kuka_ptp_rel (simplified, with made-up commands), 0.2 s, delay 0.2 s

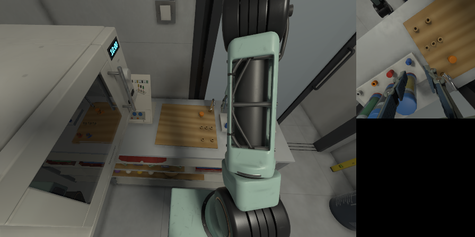R joints -11 39 -30 102 26 45 -14, 519 -105 166, 1 0 -100, 32 95 0, 46. Torso joints 392. Base. Camera -6 139 760, 61 3 -79, 5 -100 0

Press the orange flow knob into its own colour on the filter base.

PTP_REL {A1 -5.65, A2 1.78, A3 -3.31, A4 -5.88, A5 1.39, A6 5.40, A7 10.99}
SET_torso({t1 1.1})
